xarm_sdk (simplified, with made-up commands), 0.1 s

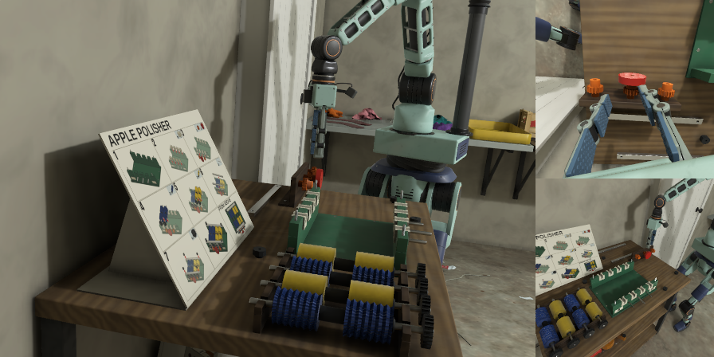R 460 -153 145, 2 0 -100, 81 58 1, 50. Base. Camera 1805 445 400, -85 -47 -23, -50 86 7
arm.set_servo_cartesian([459.9, -152.8, 145.5, 179.2, 0.3, 125.5])
arm.set_gripper_position(306)
base.move(0.0, 0.0, 0.0)

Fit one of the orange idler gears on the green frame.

arm.set_servo_cartesian([414.8, -173.0, 134.5, 179.9, 0.4, 111.0])
base.move(0.0, 0.1, 0.0)
